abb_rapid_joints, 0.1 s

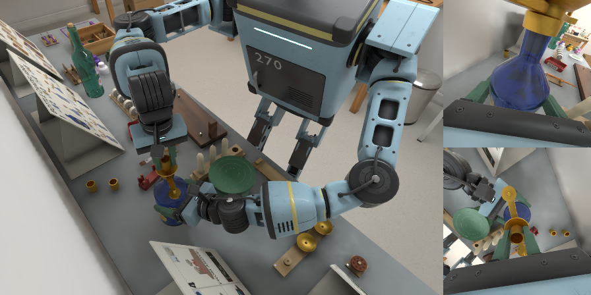R joints 112 15 -82 76 -93 97 1, 558 -56 235, 0 1 -100, 87 -50 -1, 26. L joints 85 22 -88 73 -37 28 95, 561 -60 91, 13 -93 -34, -99 -14 0, 89. Torso joints 434. Base. Camera 831 309 776, -54 -40 -74, -61 79 2
T_ROB_R: MoveAbsJ [112.4,15.0,-81.8,76.1,-92.6,97.3,0.6], vmax, fine, tool0;
T_ROB_R: g_MoveTo 26.2;
T_ROB_L: MoveAbsJ [85.2,22.4,-87.8,73.0,-36.8,27.5,95.0], vmax, fine, tool0;
T_ROB_L: g_MoveTo 88.8;
Set_torso [433.6];
Set_base [0.0,0.0,0.0];

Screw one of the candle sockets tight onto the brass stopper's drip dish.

T_ROB_R: MoveAbsJ [112.0,14.9,-81.3,75.9,-92.6,97.7,23.0], vmax, fine, tool0;
T_ROB_R: g_MoveTo 0.0;
T_ROB_L: MoveAbsJ [85.1,22.4,-87.7,72.9,-36.7,27.7,95.0], vmax, fine, tool0;
T_ROB_L: g_MoveTo 78.8;
Set_base [0.0,-0.1,0.0];
